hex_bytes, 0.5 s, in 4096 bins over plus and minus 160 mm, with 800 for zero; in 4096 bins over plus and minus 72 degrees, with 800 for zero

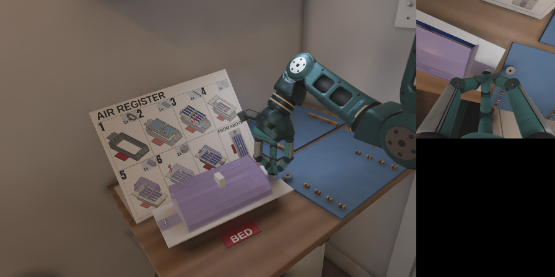R 110 439 596, -4 100 -2, 95 5 32, 0, tips 0 -6 152, 5 3 152, -5 3 152. Base. Camera 525, -6 49 87, 99 12 0

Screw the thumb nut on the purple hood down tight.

80080988F7F77FE9E7FFF8007048AE9208A79266E08A6932800800800
